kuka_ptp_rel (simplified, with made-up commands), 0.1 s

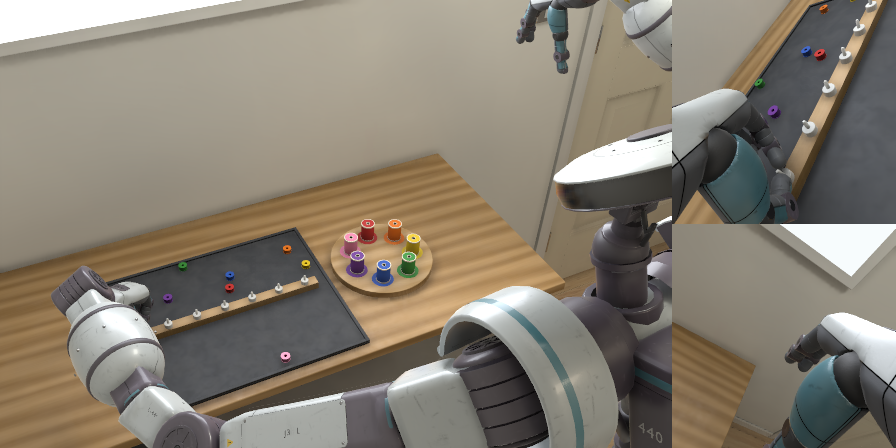R joints 103 63 -47 106 -112 99 -140, 694 -401 531, 0 0 -100, 99 -14 0, 119, tips 21 -14 152, 30 130 154, 6 130 155. L joints 63 46 -28 59 81 -68 -54, 815 518 31, 0 1 -100, -73 69 1, 0, tips 24 -44 132, 27 -73 136, 9 -54 93. Torso joints 494. Camera -356 694 1272, 66 -38 -64, -49 -87 1

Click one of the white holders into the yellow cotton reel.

L: PTP_REL {A1 0.04, A2 0.07, A3 0.01, A4 0.20, A5 -0.03, A6 -0.10, A7 0.19}
